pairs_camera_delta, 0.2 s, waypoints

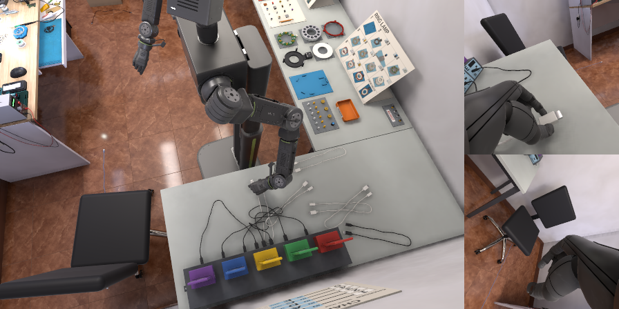R -453 -425 1328, -42 30 85, -11 92 -38, 15, tips 13 20 105, 13 59 105, 6 37 62, -8 34 55, -18 33 50. L 107 150 1330, -14 7 99, 90 -42 16, 6, tips 13 -26 104, 13 -52 105, 6 -37 55, -8 -35 49, -18 -34 45. Base. Camera 2103, -1 -38 -93

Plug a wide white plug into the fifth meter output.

R: position x=+0 y=+0 z=+0 rotation rx=+0.0 ry=+0.1 rz=+0.0 thumb thumb_x=+0 thumb_y=+0 thumb_z=+0 index index_x=+0 index_y=+0 index_z=+0 middle middle_x=+0 middle_y=+0 middle_z=-1 ring ring_x=+0 ring_y=+0 ring_z=+0 little little_x=+0 little_y=+0 little_z=-1 | L: position x=-57 y=+1 z=-10 rotation rx=-0.1 ry=-5.7 rz=-13.5 grip=-6 thumb thumb_x=+1 thumb_y=-8 thumb_z=-2 index index_x=+0 index_y=+8 index_z=-2 middle middle_x=+0 middle_y=-1 middle_z=-1 ring ring_x=-1 ring_y=+0 ring_z=-1 little little_x=+0 little_y=-1 little_z=-1 | base forward=+0 left=+0 turn_left=+0.0
